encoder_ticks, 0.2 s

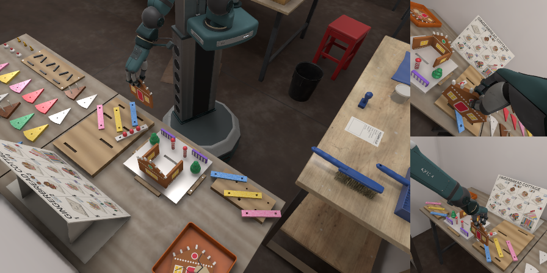R joints 70 16 122 6 -2, 241 -475 207, -2 -1 -100, 37 -93 0, 4, tips 16 36 124, 23 55 125, 6 54 125. Torso joints 632. Base. Camera 1035 -726 941, -49 36 -79, 52 85 7
2849,2229,3432,2111,2020,4,16,36,124,23,55,125,6,54,125,632,0,0,2048

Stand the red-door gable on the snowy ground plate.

2849,2230,3432,2110,2020,0,16,51,119,22,49,122,5,44,120,632,38,0,2047
